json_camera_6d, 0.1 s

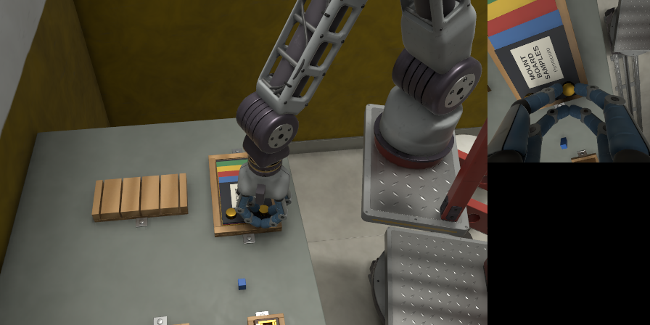R 37 104 926, 0 67 74, 98 14 -12, 15, tips 19 -16 146, 18 16 146, -18 6 142, -18 -6 142. Base. Camera 1660, 0 -67 -74
{"arm": {"position": [0.037, 0.104, 0.926], "rotation": [0.185, -0.730, 0.658, 0.983, 0.136, -0.125], "gripper": 0.015, "thumb": [0.019, -0.016, 0.146], "index": [0.018, 0.016, 0.146], "middle": [-0.018, 0.006, 0.142], "ring": [-0.018, -0.006, 0.142]}, "base": [0.000, 0.000, 0.000]}

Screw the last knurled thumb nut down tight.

{"arm": {"position": [0.029, 0.101, 0.928], "rotation": [0.643, -0.569, 0.513, 0.766, 0.477, -0.430], "gripper": 0.000, "thumb": [0.019, -0.001, 0.140], "index": [0.018, -0.003, 0.138], "middle": [-0.018, -0.002, 0.138], "ring": [-0.018, 0.003, 0.138]}, "base": [0.000, 0.000, 0.000]}
